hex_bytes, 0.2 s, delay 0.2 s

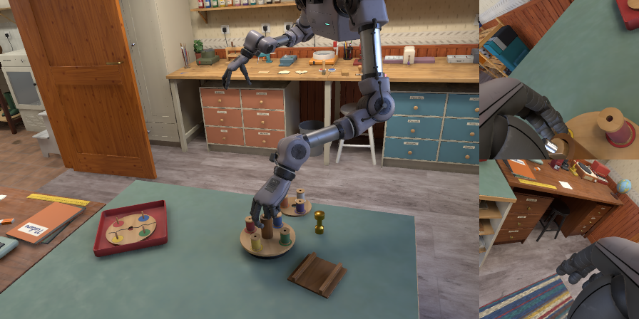R -53 488 1770, 0 100 0, -97 0 -22, 96, tips 15 -12 123, 26 105 124, 5 106 125, -16 106 122, -40 102 103. L 21 666 917, -2 100 1, 78 2 62, 43, tips 15 -18 124, 23 -75 126, 5 -76 126, -12 -41 60, -27 -39 54. Base. Camera 763, -4 45 89, 100 9 0

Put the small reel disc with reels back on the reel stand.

8008008008008008000008008008008008008008008008008008008008008008008008017A98008008008AA8008008008008008008008008008037FD80D802805812800800800
